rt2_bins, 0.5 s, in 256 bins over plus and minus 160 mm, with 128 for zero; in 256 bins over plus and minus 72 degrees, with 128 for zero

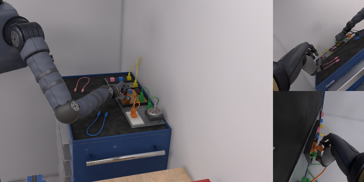R 562 -317 43, 79 -34 -51, 46 88 11, 4, tips 14 35 105, 18 63 109, 6 45 62, -10 43 56, -22 42 51. L 367 114 123, 50 -55 -67, -45 50 -74, 8, tips 17 -30 106, 18 -64 108, 6 -43 74, -10 -40 66, -21 -39 60. Base. Camera -522 -1375 841, 65 61 -45, 70 -71 6

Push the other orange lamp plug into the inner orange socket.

0 128 128 128 128 128 128 224 123 108 138 124 152 140 128 128 128 128 128 128 128 128 128 128 128 128 128 128 128 231 128 128 128 128 128 128 128 128 128 128 128 128 128 128 128 128 128 128
